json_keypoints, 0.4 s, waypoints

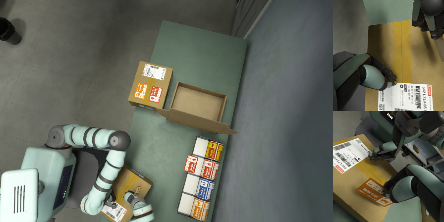R 441 -5 208, 10 -4 -99, -92 39 -10, 0, tips 11 36 103, 17 42 106, 3 46 106. L 338 -45 166, 29 -54 -79, 21 -76 61, 0, tips 12 -35 104, 18 -42 105, 3 -41 105. Base. Camera 575 232 1270, -4 20 -98, 99 16 -1
{"right": {"points": [430.0, 0.1, 327.5, 450.6, -8.7, 209.2, 432.3, -1.0, 207.1], "thumb": [11.0, 36.0, 102.6], "index": [17.2, 42.3, 105.5], "middle": [3.2, 45.6, 106.2]}, "left": {"points": [302.4, 19.9, 260.5, 339.8, -53.1, 172.3, 335.6, -37.8, 160.1], "thumb": [12.4, -34.7, 104.2], "index": [18.1, -42.2, 105.4], "middle": [3.4, -40.8, 104.8]}, "base": [0.0, 0.0, 0.000]}

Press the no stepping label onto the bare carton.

{"right": {"points": [430.1, -0.3, 323.2, 451.1, -8.8, 204.9, 433.1, -0.3, 202.8], "thumb": [13.9, 45.6, 99.0], "index": [16.7, 34.9, 102.9], "middle": [3.8, 40.3, 103.2]}, "left": {"points": [302.5, 20.8, 259.1, 339.9, -52.2, 171.0, 335.6, -36.9, 158.8], "thumb": [13.1, -37.7, 102.8], "index": [17.4, -39.6, 104.3], "middle": [3.4, -41.1, 104.7]}, "base": [0.1, -0.1, 0.000]}
